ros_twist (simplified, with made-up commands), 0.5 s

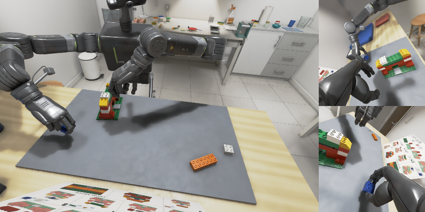R 610 -159 73, 0 0 -100, 39 92 0, 27, tips 15 26 124, 24 68 125, 6 68 125, -10 43 56, -22 42 51. L 499 54 162, 0 0 -100, -30 95 0, 44, tips 15 -17 124, 23 -76 125, 6 -77 125, -10 -41 65, -21 -39 59. Base. Camera 965 172 525, -74 3 -68, -1 100 5

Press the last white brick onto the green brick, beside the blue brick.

right_twist: {linear: {x: -0.077, y: 0.050, z: 0.079}, angular: {x: 0.00, y: 0.00, z: 0.18}}
right_gripper: {position: 0.012}
right_thumb: {thumb_x: 0.000, thumb_y: 0.000, thumb_z: 0.000}
right_index: {index_x: 0.000, index_y: 0.000, index_z: 0.000}
right_middle: {middle_x: 0.000, middle_y: 0.000, middle_z: 0.000}
right_ring: {ring_x: 0.000, ring_y: 0.000, ring_z: 0.000}
right_little: {little_x: 0.000, little_y: 0.000, little_z: 0.000}
left_twist: {linear: {x: 0.082, y: 0.227, z: -0.031}, angular: {x: 0.01, y: 0.01, z: 0.61}}
left_gripper: {position: 0.044}
left_thumb: {thumb_x: 0.000, thumb_y: 0.000, thumb_z: 0.000}
left_index: {index_x: 0.002, index_y: 0.000, index_z: 0.000}
left_middle: {middle_x: 0.000, middle_y: 0.000, middle_z: 0.000}
left_ring: {ring_x: 0.000, ring_y: 0.000, ring_z: 0.000}
left_little: {little_x: 0.000, little_y: 0.000, little_z: 0.000}
cmd_vel: {linear: {x: 0.000, y: 0.000}, angular: {z: 0.000}}
